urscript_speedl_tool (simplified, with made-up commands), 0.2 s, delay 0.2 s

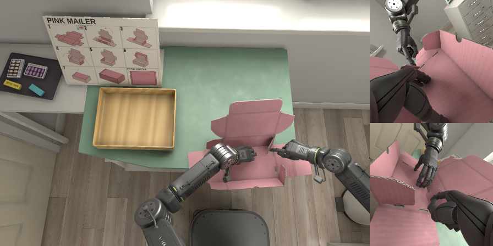R 388 1020 172, -15 99 8, -87 -17 47, 0, tips 27 65 79, 24 91 102, 5 34 54, -8 31 49, -18 32 46. L 218 1035 150, 1 100 5, -98 2 -18, 81, tips 13 6 103, 17 -90 104, 3 -90 105, -10 -90 102, -24 -87 86. Base. Camera 1829, 0 96 28, 100 0 0

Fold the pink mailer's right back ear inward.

right: speedl(in_tool([-0.023, -0.083, -0.029, -0.22, 0.09, -0.36]), a=5)
right: rq_move(255)
right: set_thumb([0.000, 0.000, 0.000])
right: set_index([0.000, 0.000, 0.000])
right: set_middle([0.000, 0.000, 0.000])
right: set_ring([0.000, 0.000, 0.000])
right: set_little([0.000, 0.000, 0.000])
left: speedl(in_tool([0.000, 0.000, 0.000, 0.00, 0.00, 0.00]), a=5)
left: rq_move(37)
left: set_thumb([0.000, 0.000, 0.000])
left: set_index([0.000, 0.000, 0.000])
left: set_middle([0.000, 0.000, 0.000])
left: set_ring([0.000, 0.000, 0.000])
left: set_little([0.000, 0.000, 0.000])
set_base([0.000, 0.000, 0.00])
